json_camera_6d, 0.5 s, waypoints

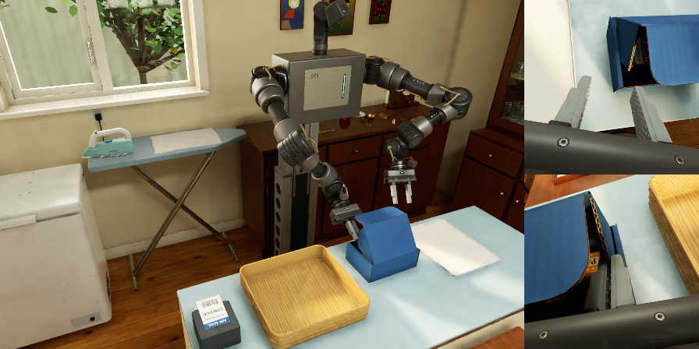R 349 229 1381, 33 80 -50, -93 19 -30, 2. L 548 102 1468, 6 99 -14, -100 5 -8, 45. Base. Camera 1795, -1 -88 -47
{"right": {"position": [0.349, 0.229, 1.381], "rotation": [0.147, -0.561, -0.815, -0.934, 0.194, -0.301], "gripper": 0.002}, "left": {"position": [0.548, 0.102, 1.468], "rotation": [0.068, -0.145, -0.987, -0.996, 0.052, -0.076], "gripper": 0.045}, "base": [0.000, 0.000, 0.000]}

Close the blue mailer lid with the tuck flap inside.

{"right": {"position": [0.349, 0.230, 1.382], "rotation": [0.148, -0.557, -0.817, -0.935, 0.191, -0.299], "gripper": 0.000}, "left": {"position": [0.547, 0.067, 1.415], "rotation": [-0.244, -0.118, -0.962, -0.957, -0.129, 0.259], "gripper": 0.069}, "base": [0.000, 0.000, 0.000]}
